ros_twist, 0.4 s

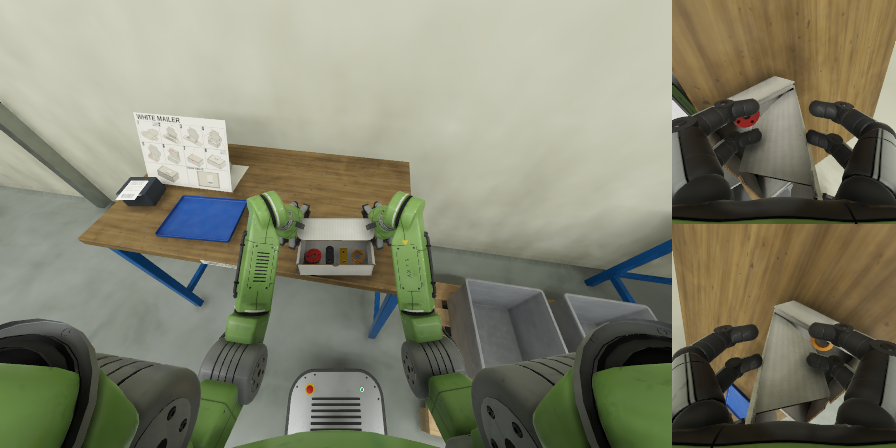R 552 -123 141, 50 11 -86, -81 -31 -50, 48, tips 18 -32 131, 18 32 131, -18 32 131, -18 -32 131. L 552 123 142, 49 -11 -86, 81 -31 50, 47, tips 18 32 130, 18 -32 130, -18 -32 131, -18 32 131. Base. Head 0 52. Camera 108 0 727, 62 0 -79, 0 -100 0

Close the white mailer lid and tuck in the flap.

right_twist: {linear: {x: -0.020, y: -0.003, z: -0.026}, angular: {x: 0.00, y: -0.35, z: -0.02}}
right_gripper: {position: 0.048}
right_thumb: {thumb_x: 0.000, thumb_y: 0.000, thumb_z: 0.000}
right_index: {index_x: 0.000, index_y: 0.000, index_z: 0.000}
right_middle: {middle_x: 0.000, middle_y: 0.000, middle_z: 0.000}
right_ring: {ring_x: 0.000, ring_y: 0.003, ring_z: 0.000}
left_twist: {linear: {x: -0.020, y: 0.006, z: -0.025}, angular: {x: 0.00, y: -0.34, z: 0.00}}
left_gripper: {position: 0.047}
left_thumb: {thumb_x: 0.000, thumb_y: 0.000, thumb_z: 0.000}
left_index: {index_x: 0.000, index_y: 0.000, index_z: 0.000}
left_middle: {middle_x: 0.000, middle_y: 0.000, middle_z: 0.000}
left_ring: {ring_x: 0.000, ring_y: -0.003, ring_z: 0.000}
cmd_vel: {linear: {x: 0.000, y: 0.000}, angular: {z: 0.000}}
head: {pan: 0.00, tilt: 0.00}
